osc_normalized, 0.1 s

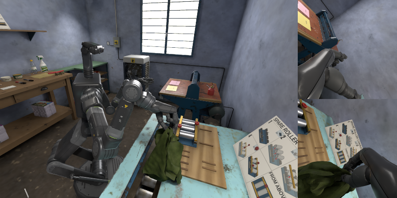R 342 -634 303, 18 -38 -90, 98 -1 20, 1, tips 15 34 125, 22 50 125, 6 50 127, -10 43 56, -22 42 51. L 521 143 259, 65 -75 10, -76 -65 4, 96, tips 15 12 123, 21 -106 124, 4 -106 125, -13 -107 122, -28 -104 102. Base. Camera 100 -1043 651, 30 86 -42, 95 -32 3

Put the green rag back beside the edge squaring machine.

[-0.042, -0.056, -0.007, -0.027, 0.006, 0.021, 1.00, 0.000, 0.000, 0.000, 0.000, 0.000, 0.000, 0.000, 0.000, 0.000, 0.000, 0.000, 0.000, 0.000, 0.000, 0.000, 0.000, 0.000, 0.000, 0.000, 0.000, 0.000, -1.00, 0.000, 0.000, 0.000, 0.000, 0.000, 0.000, 0.000, 0.000, 0.000, 0.000, 0.000, 0.000, 0.000, 0.000, 0.000, 0.000, 0.000, 0.000]
